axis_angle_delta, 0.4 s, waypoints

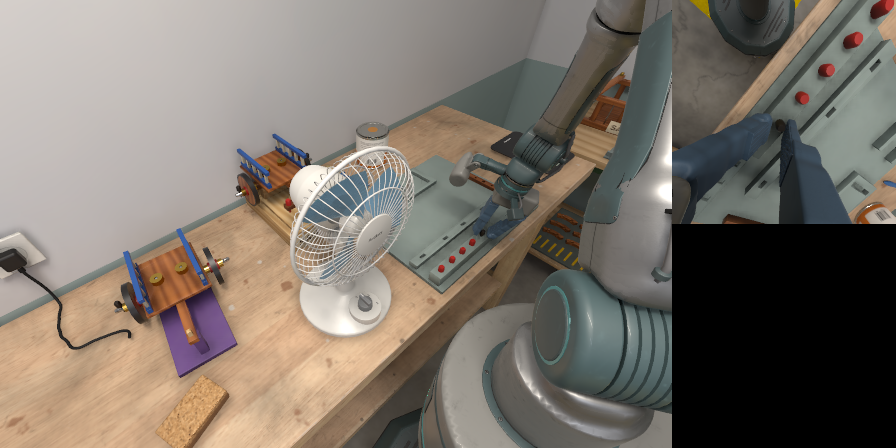R 261 -353 56, 20 6 -98, 94 27 21, 17. Base. Camera 131 303 658, 49 -52 -70, -75 -66 -4

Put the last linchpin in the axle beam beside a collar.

position: 0.0 0.0 0.0; gripper: 1.0
base: 0.0 0.0 0.0
